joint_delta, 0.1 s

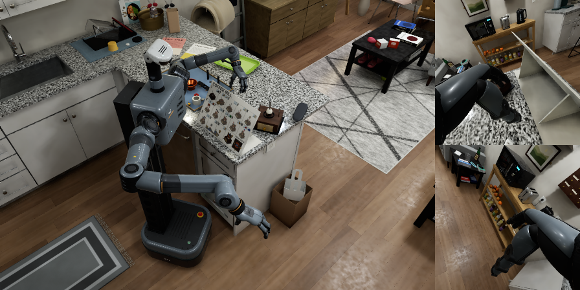R joints 52 93 -52 98 86 -51 19, 627 -446 314, 0 0 -100, 100 7 0, 96, tips 16 -13 122, 29 106 123, 6 107 124, -18 107 121. L joints -38 56 49 104 109 -89 -36, 293 541 219, -14 -33 -93, -90 44 -2, 75, tips 17 0 124, 28 -91 125, 6 -92 125, -13 -40 67. Torso joints 840. Base. Camera 739 -1152 1494, -23 66 -71, 95 30 -2

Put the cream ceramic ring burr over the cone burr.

R500499500499499500500500t500501500i500501500r500500500 L445441538519494481465499t500500500i500501500m500501500r500500500 B500500500
